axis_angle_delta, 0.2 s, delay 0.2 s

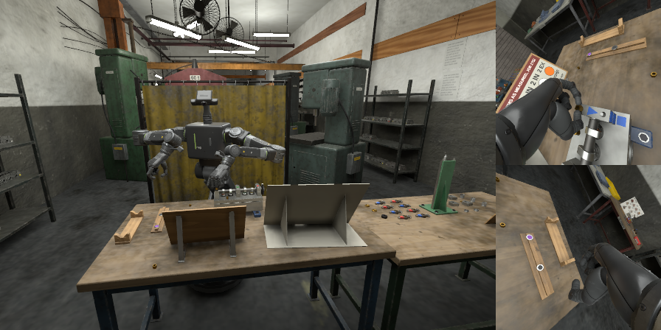R 532 -46 202, -5 -10 -99, 90 -43 0, 18, tips 17 24 107, 17 70 108, 6 43 74, -10 40 66, -22 39 60. L 461 258 143, 1 -1 -100, -91 42 -1, 1, tips 13 -35 107, 24 -56 108, 6 -45 70, -10 -41 62, -22 -40 56. Base. Camera 1533 757 590, -92 -28 -26, -29 96 -1

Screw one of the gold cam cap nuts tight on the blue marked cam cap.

right position: 0.0 0.0 0.0; rotation: 0.79 -0.60 0.10 0.1; gripper: 1.8; thumb: 0.0 0.0 0.0; index: 0.0 0.0 0.0; middle: 0.0 0.0 -0.1; ring: 0.0 -0.1 -0.1; little: 0.0 -0.1 -0.1
left position: 0.0 0.0 0.0; rotation: 0.47 0.88 -0.07 0.1; gripper: 0.0; thumb: -0.6 -0.1 0.0; index: 0.4 0.0 0.0; middle: 0.0 0.0 0.0; ring: 0.0 0.0 -0.1; little: 0.0 0.0 0.0
base: 0.0 0.0 0.0
